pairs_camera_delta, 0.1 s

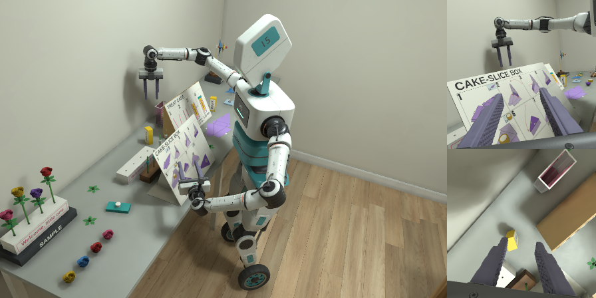R -409 -297 1926, -10 81 58, 97 -6 24, 48. L -162 69 1540, -27 -63 73, 96 -8 28, 64. Base. Camera 1175, 10 -81 -57

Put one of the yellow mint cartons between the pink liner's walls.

R: position x=-8 y=+34 z=-22 rotation rx=+0.3 ry=-6.0 rz=-4.5 | L: position x=+0 y=+0 z=+0 | base forward=+0 left=+0 turn_left=+0.0
